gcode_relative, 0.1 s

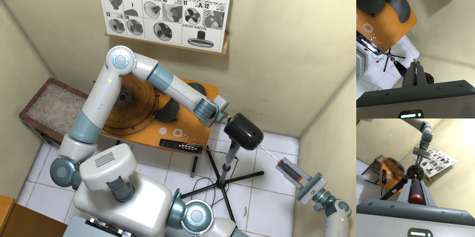R 410 -492 995, 44 90 -3, 69 -31 66, 30. L 550 -207 981, 44 -25 -86, 78 -37 50, 7. Base. Camera -102 -276 2259, 40 18 -90, 35 -94 -3

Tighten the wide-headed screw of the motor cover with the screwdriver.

T1 G91 G1 X1.2 Y2.3 Z0.3 A0.9 B1.9 C0.0 S0.0
T2 G91 G1 X0.0 Y0.0 Z0.0 A0.0 B0.0 C0.0 S0.2
